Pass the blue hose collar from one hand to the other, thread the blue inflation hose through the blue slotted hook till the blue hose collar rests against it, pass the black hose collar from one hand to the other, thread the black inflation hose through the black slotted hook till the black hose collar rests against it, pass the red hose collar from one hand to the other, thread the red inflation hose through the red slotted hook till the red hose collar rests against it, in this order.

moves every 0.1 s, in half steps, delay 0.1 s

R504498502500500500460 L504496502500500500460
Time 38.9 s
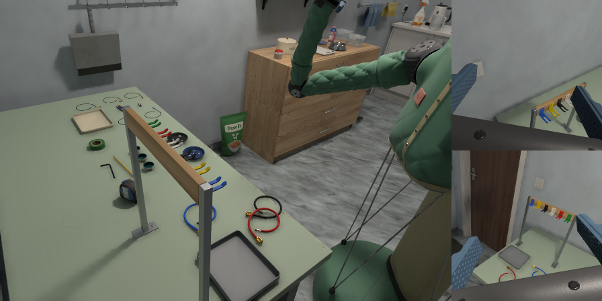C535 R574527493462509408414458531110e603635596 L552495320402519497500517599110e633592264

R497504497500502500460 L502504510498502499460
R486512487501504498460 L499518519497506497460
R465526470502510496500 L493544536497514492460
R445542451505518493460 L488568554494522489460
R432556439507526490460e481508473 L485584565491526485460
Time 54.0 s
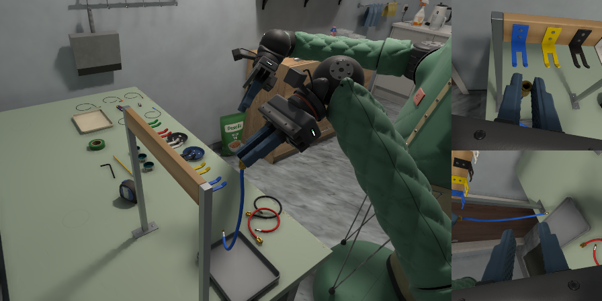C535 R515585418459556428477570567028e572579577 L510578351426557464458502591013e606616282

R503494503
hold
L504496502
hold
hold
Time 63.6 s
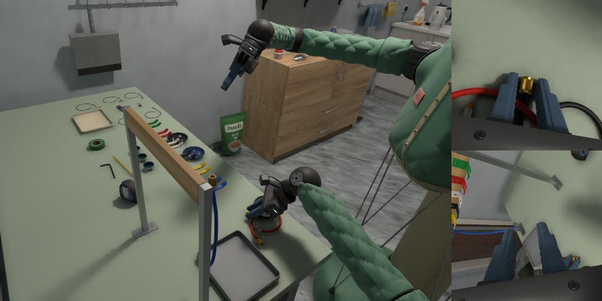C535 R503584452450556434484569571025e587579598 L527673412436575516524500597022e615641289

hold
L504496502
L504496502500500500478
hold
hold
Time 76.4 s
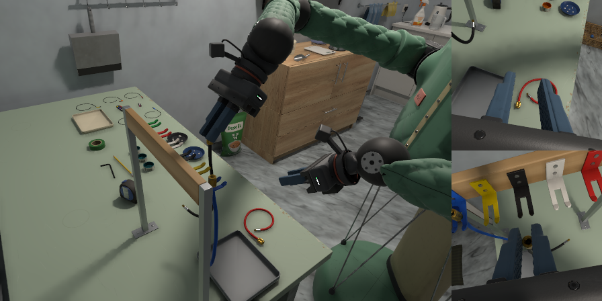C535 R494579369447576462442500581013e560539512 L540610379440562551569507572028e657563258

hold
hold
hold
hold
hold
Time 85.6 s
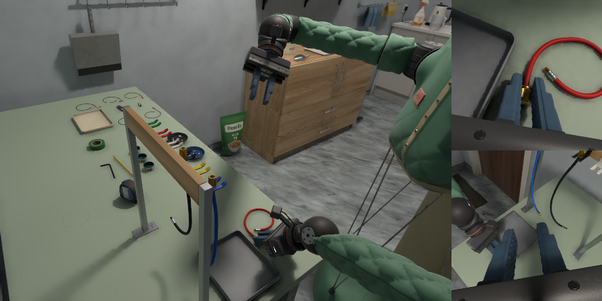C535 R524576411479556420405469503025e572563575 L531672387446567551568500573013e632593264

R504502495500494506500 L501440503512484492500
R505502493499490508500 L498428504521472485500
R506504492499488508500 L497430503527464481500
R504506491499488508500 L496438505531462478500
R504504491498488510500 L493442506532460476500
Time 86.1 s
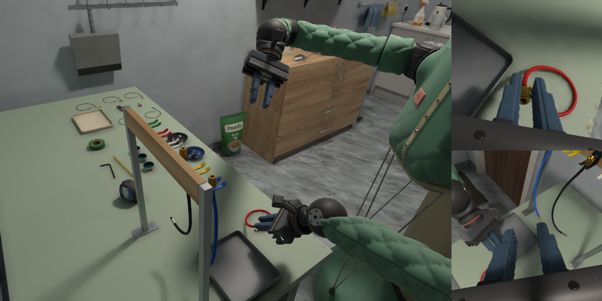C535 R524578409482554418407462495025e571567574 L530656387443565549548478585008e635588263

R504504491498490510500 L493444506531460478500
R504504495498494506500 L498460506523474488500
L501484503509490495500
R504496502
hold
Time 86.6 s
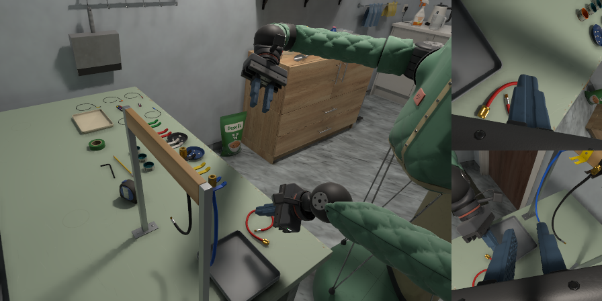C535 R524579408485552416410458490025e570571573 L529647388440564548523457587000e636586262

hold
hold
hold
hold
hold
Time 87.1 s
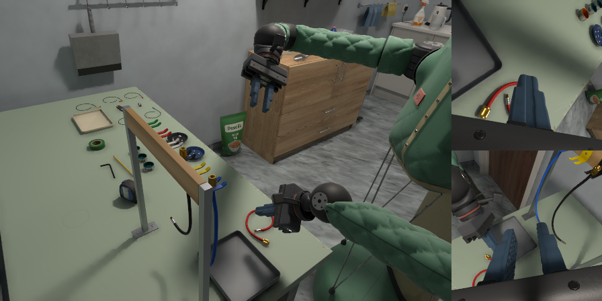C535 R524579407485552416410458490025e570571573 L529647388440564548524457587000e636586262

L512500497497502503522
L526504489491506507500
L543512481480512511500
L553518477473518517500
L557524472467520521500
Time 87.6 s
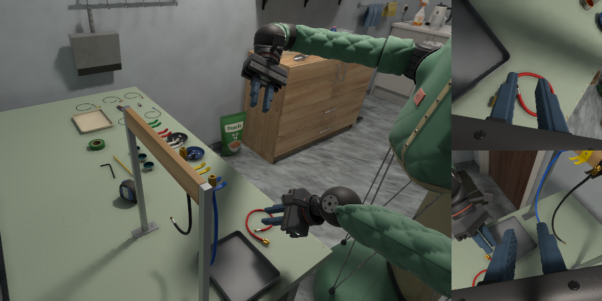C535 R524579407485552416410458490025e570571573 L535649385439565545532468589022e639582261

L557530474466522518500
L545536480470520515500
L531540487475516513500
L513534499483510508500
L498522506
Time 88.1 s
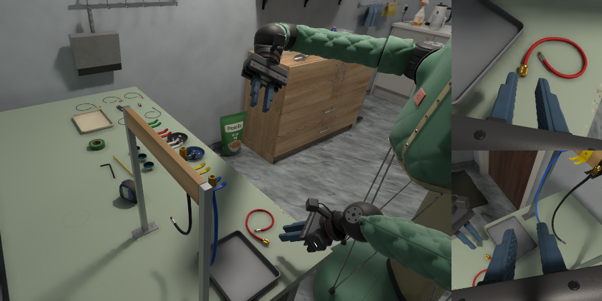C535 R524579407485552416410458490025e570571573 L547659379436567538550499586022e646576260

hold
L501500503
hold
hold
L495504507
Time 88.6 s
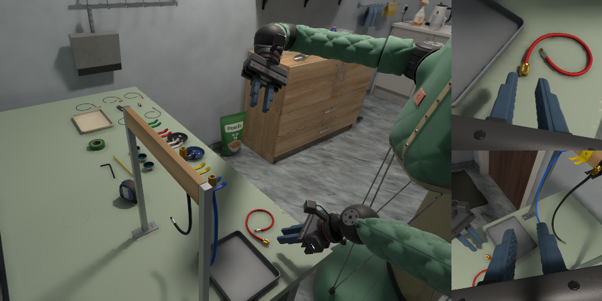C535 R524579407485552416410458490025e570571573 L546661380436567538551500586022e644579260

L485514509
L479522513
L476524516500502500500
L473526519
L475524518
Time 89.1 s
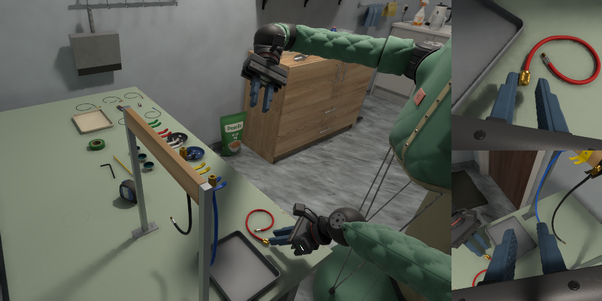C535 R524579407485552416410458490025e570571573 L540667383437567539552499586022e639586261

L480520516497500501500
L486516513
L490510509
L493506506
hold
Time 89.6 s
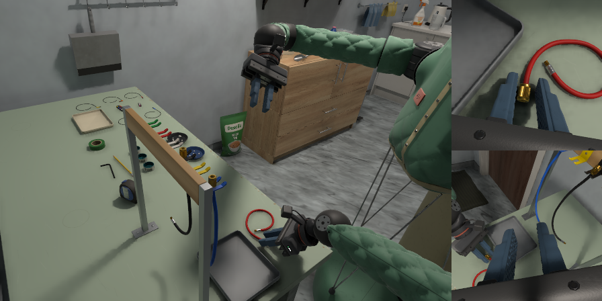C535 R524579407485552416410458490025e570571573 L535673386436567538552500585022e634595264

hold
L504496502500500500478
hold
L502496501
hold
hold
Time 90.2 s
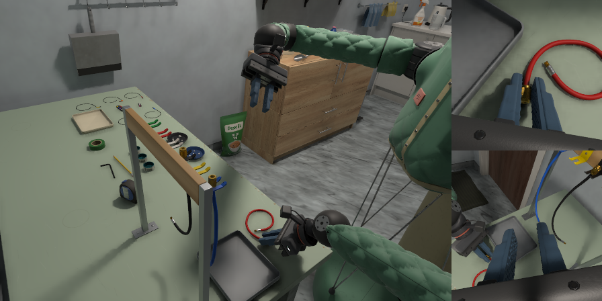C535 R524579407485552416410458490025e570571573 L535673386437567538552500585012e633595264

hold
R504498502499498502500 L502480501
R504498500 L501462503503498499500
R503500497498496504500 L501442503513486495500
R504502495500492506500 L498428504524476489500
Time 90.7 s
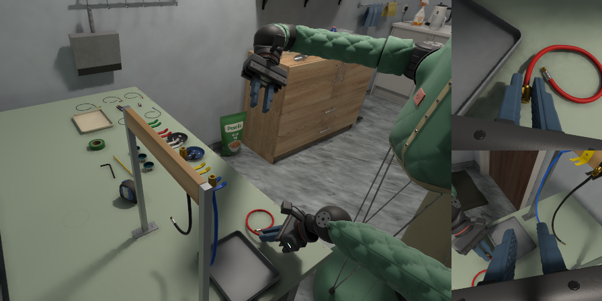C535 R524579407485552416411457489025e570572572 L535668386436567538550498587012e634593264

R505502493499492508500 L496430505532470485500
R505502493497492507500 L494436504535466484500
R505502493498492506500 L492440503535464484500
R502502494499492508500 L491440505537462485500
R502502494499492508500 L493440506537464483500
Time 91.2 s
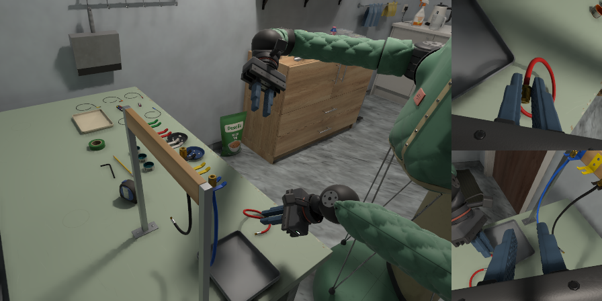C535 R525581405489550414415451483025e569576571 L532650387434564539518464591012e636588262

R505504493499492508500 L491442505537466483500
R505504493497492507500 L489442506537466485500
R505502493498492506500 L491442507537466485500
R505502493500492506500 L489440506537466483500
R505502493499492508500 L486442507537468483500e486498503
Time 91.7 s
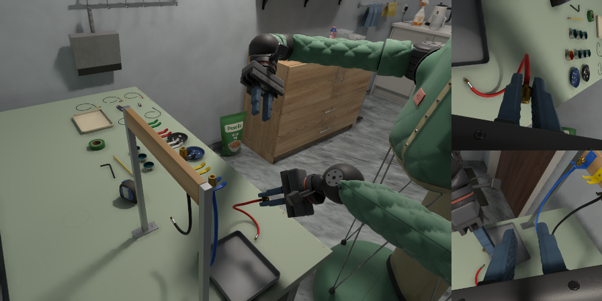C535 R525583403492548412420445477025e568581569 L529635388431561538482434572012e636586262

R505502493497492507500 L488442508539468484500e484500506
R505502493497492507500 L485440509539466484500
R505502493497492507500 L485444509539468484500
R505504493497492507500 L485442509539468484500
R505504493499492508500 L485442509539468484500
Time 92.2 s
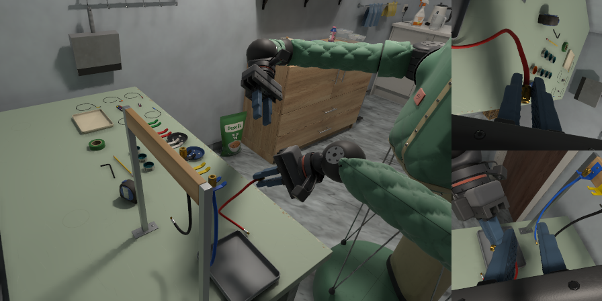C535 R526584400496545411426439472025e567586566 L525619390428558539453419533012e633585263

R505502493499492508500 L483442508541468485500
R505502493497492507500 L482444507539468484500
R505502493497492507500 L483444510539470484500
R504502495498494506500 L483446510537472485500
R504500495498496506500 L485452509531476489500
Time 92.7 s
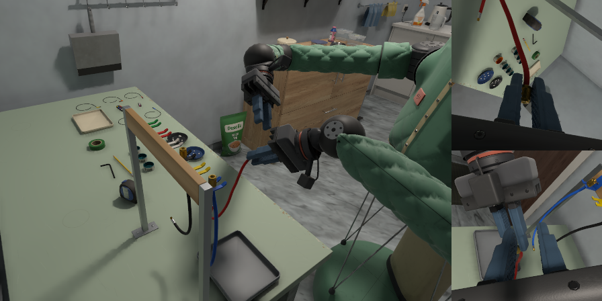C535 R526586398500543410433433468025e567591564 L519605392425555538437424485012e628589265

R503500497498496504500 L489462506523484492500
R503500499499496502500 L493472506514490497500
R504498502499498502500 L498484504505496498500
hold
L504496502500500500500
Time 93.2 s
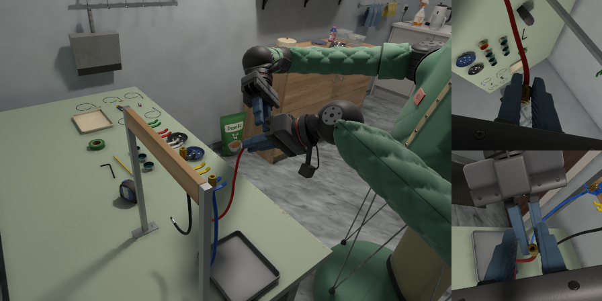C535 R526587397501542409435431467025e567593562 L517598393424553538435431467012e624592267

hold
hold
hold
hold
hold
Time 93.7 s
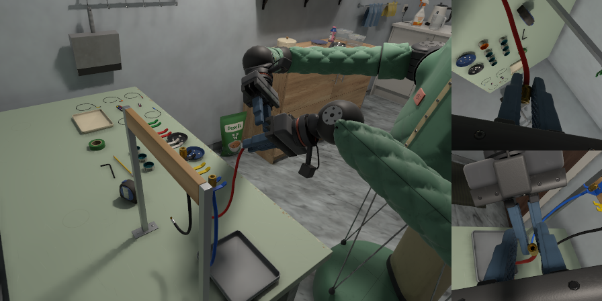C535 R526587397501542409435431467025e567593563 L517598393424553538435431467012e624591267

hold
hold
hold
hold
hold
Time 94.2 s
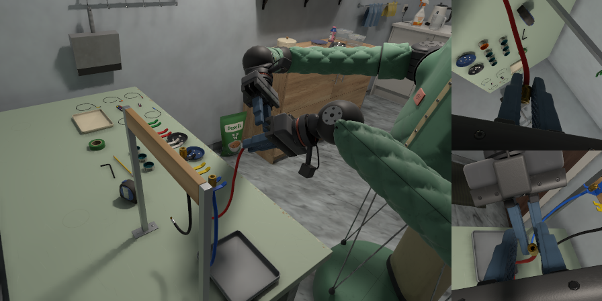C535 R526587397501542409435431467025e567593563 L517598393424553538435431467012e624592267

hold
hold
hold
hold
hold
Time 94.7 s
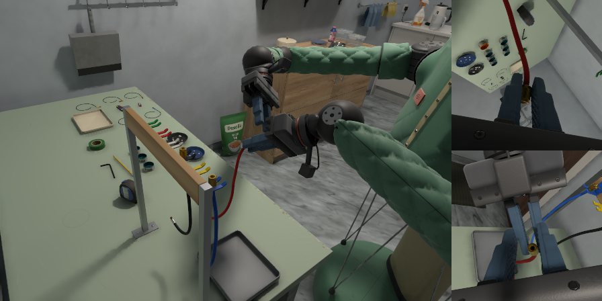C535 R526587397501542409435431467025e567593563 L517598393424553538435431467012e624592267

hold
hold
R502498501
R496504498
R491512496
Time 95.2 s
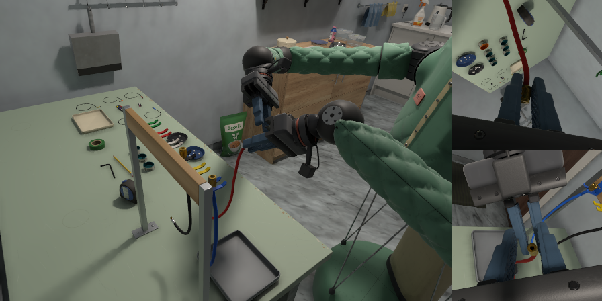C535 R526587397501542409435431467025e567593562 L517598393424553538435431467012e624591267

R486518492
R482520490 L501496503
R483518493
R487516495
R493510497500502500500 L504496502
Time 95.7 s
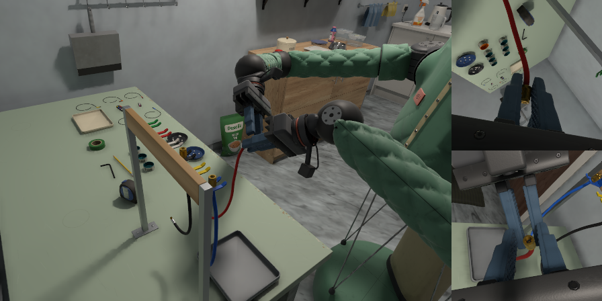C535 R521593394501542409435431467025e566597559 L517598393424553538435431467012e623592267

R498504499
hold
hold
R501496503500500500475
hold
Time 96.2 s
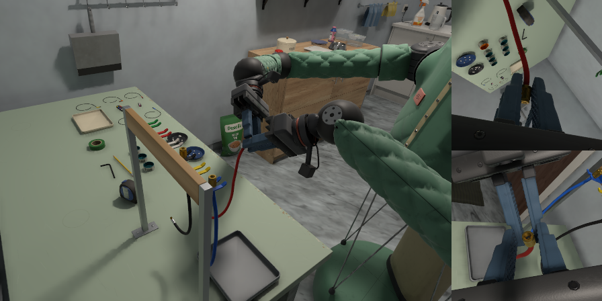C535 R520594394501543410435431467025e566598558 L517598393424553538435431467012e624592267

hold
hold
hold
hold
hold
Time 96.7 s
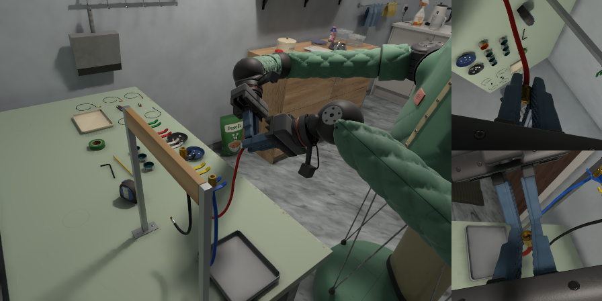C535 R520594394501543410435431467012e566598558 L517598393424553538435431467012e624592267

hold
L501496503500500500516
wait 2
L504498502
L510494496
L519490486
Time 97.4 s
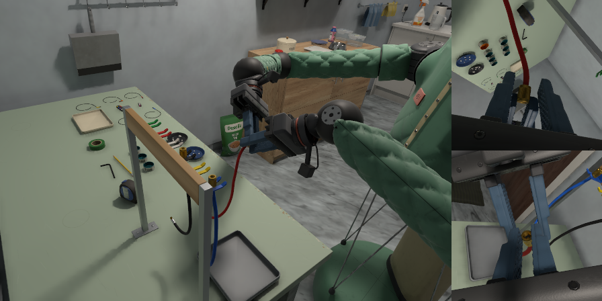C535 R520594394501543410435432467012e566598558 L517598393424553538435432467028e623592267

R500494500501504498500 L529486478492506503500
R493490501500510494500 L535486474481516509500
R480484502501522487500 L536488472470524514500
R466480503501534481500e490436498 L530494476465528516500
R456474501504544476500e489418495 L526498480464530518500
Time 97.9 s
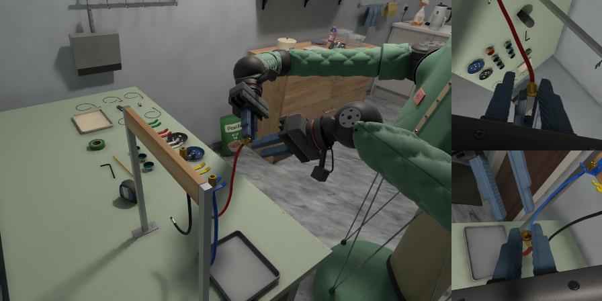C535 R517593394495543410429436473012e565594559 L524596386425554539437424483028e635580262

R452472501503548473500e489422485 L523502481464530518500
R452472501498548473500e491428481 L523506481464530518500e534468492
R454474502498550473500e490442476 L522508483466530518500e531478494
R454476502496550472500e490462467 L522510483467530516500
R454472500494550474500e488474462 L520510483464530518500
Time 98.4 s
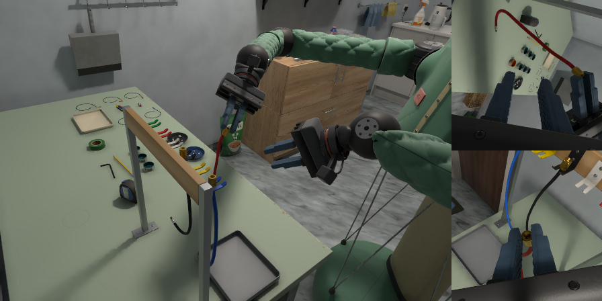C535 R504587394469549418410457509012e563572557 L530598381428555541452417527028e648569259

R454474500491550475500e486484455 L520516484464532518500
R452474499490552476500e485490448 L518516484466532518500
R456480497490552476500e485500444 L517520485466530518500e518478499
R455478494488550477500e485498444 L516516487466530518500
R459484494487548479500 L515518489469530517500
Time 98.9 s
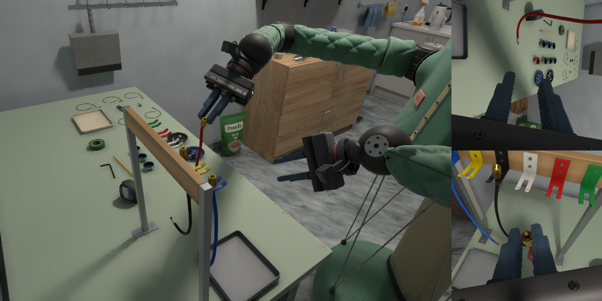C535 R490581393446554435418481553012e561566547 L534602376431557544480426565028e657560259

R464488493488544482500 L513520490471528516500
R473490493490534487500 L510516491477522514500
R485494494492522492500 L509510495485514509500
R494496500495512496500 L507504499
R499496502499506497500 L504500502497502501500
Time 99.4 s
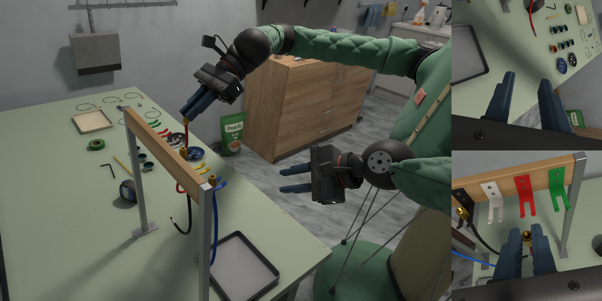C535 R481578391434557451440499580012e558566536 L537608373433558545506443582028e661554259

hold
hold
hold
R504496502
hold
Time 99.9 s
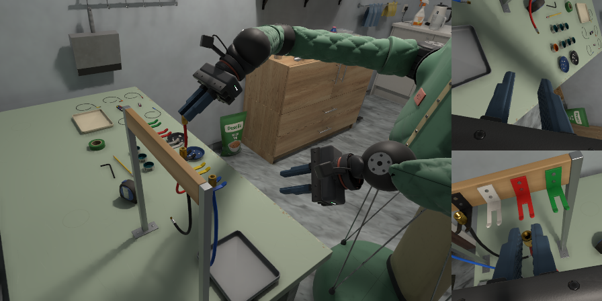C535 R480578390434558452442500581012e558566535 L537608372433559545507444582028e661553259

hold
hold
hold
hold
hold
